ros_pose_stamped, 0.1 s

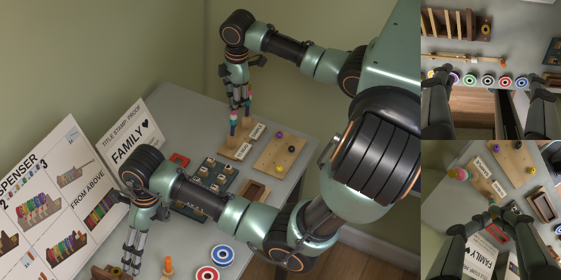R 514 -312 973, 0 0 -100, -77 63 1, 0, tips 0 -9 146, 12 7 146, -12 10 147. L 487 175 971, 0 0 -100, 0 -100 0, 126, tips 0 75 145, 12 -74 147, -12 -74 147. Base. Camera 15 868 2127, 30 -63 -71, -89 -45 2
right_pose: {position: {x: 0.5139, y: -0.3118, z: 0.9728}, orientation: {x: 0.428, y: -0.904, z: -0.003, w: 0.001}}
right_gripper: {position: 0.0000}
right_thumb: {thumb_x: 0.0000, thumb_y: -0.0086, thumb_z: 0.1456}
right_index: {index_x: 0.0115, index_y: 0.0068, index_z: 0.1465}
right_middle: {middle_x: -0.0115, middle_y: 0.0096, middle_z: 0.1469}
left_pose: {position: {x: 0.4870, y: 0.1748, z: 0.9707}, orientation: {x: -1.000, y: 0.000, z: 0.001, w: 0.000}}
left_gripper: {position: 0.1261}
left_thumb: {thumb_x: 0.0000, thumb_y: 0.0751, thumb_z: 0.1454}
left_index: {index_x: 0.0115, index_y: -0.0741, index_z: 0.1465}
left_middle: {middle_x: -0.0115, middle_y: -0.0741, middle_z: 0.1465}
base: {forward: 0.0000, left: 0.0000, turn_left: 0.000}

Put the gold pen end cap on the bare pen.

right_pose: {position: {x: 0.5126, y: -0.3137, z: 0.9726}, orientation: {x: 0.201, y: -0.980, z: -0.003, w: 0.001}}
right_thumb: {thumb_x: 0.0000, thumb_y: -0.0034, thumb_z: 0.1436}
right_index: {index_x: 0.0115, index_y: 0.0030, index_z: 0.1446}
right_middle: {middle_x: -0.0115, middle_y: 0.0040, middle_z: 0.1449}
left_pose: {position: {x: 0.4869, y: 0.1745, z: 0.9707}, orientation: {x: -1.000, y: 0.000, z: 0.001, w: 0.000}}
base: {forward: 0.0000, left: 0.0001, turn_left: 0.000}
